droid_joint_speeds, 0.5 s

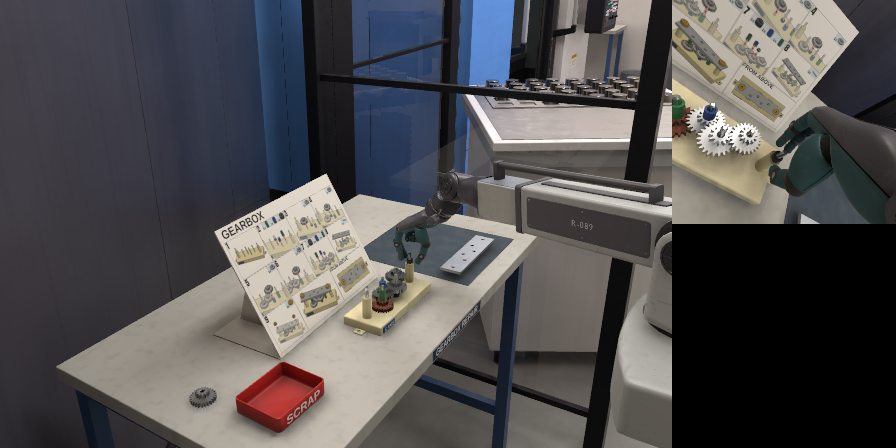R joints 25 82 100 19 -47 -31, 684 -238 91, 2 0 -100, 100 -5 2, 27, tips 15 26 122, 24 69 122, 6 69 123, -9 31 77, -18 32 69. Torso joints 711. Base. Camera 22 999 778, 53 -75 -39, -82 -57 -3

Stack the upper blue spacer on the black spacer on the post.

[-0.09, 0.19, -0.027, -0.14, -0.15, 0.24, 0.71, 0.000, 0.000, 0.000, 0.000, 0.000, 0.000, 0.000, 0.000, 0.000, 0.000, 0.000, 0.003, -0.001, 0.000, 0.002, 0.000, 0.000, 0.000, 0.000]
